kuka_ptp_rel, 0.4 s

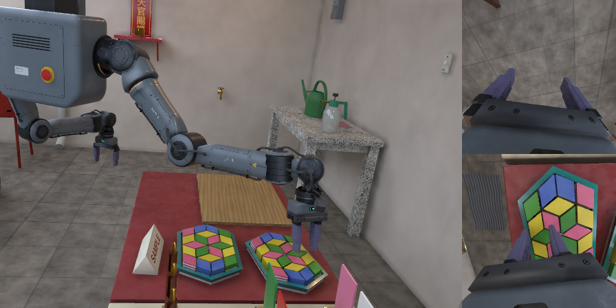R joints -17 41 103 56 -16 -91 -118, -105 -875 821, -17 -12 -98, -57 82 0, 40. L joints 13 -3 -13 81 1 -94 12, 497 137 683, 0 0 -100, 0 100 0, 94. Torso joints 381. Base. Camera -1051 -904 1340, 92 25 -30, 29 -95 11

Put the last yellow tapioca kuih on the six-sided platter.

R: PTP_REL {A1 8.16, A2 -12.70, A3 -2.42, A4 24.56, A5 -4.88, A6 -10.95, A7 0.58}
L: PTP_REL {A1 -0.03, A2 -0.09, A3 -0.13, A4 -0.05, A5 0.05, A6 0.05, A7 0.10}
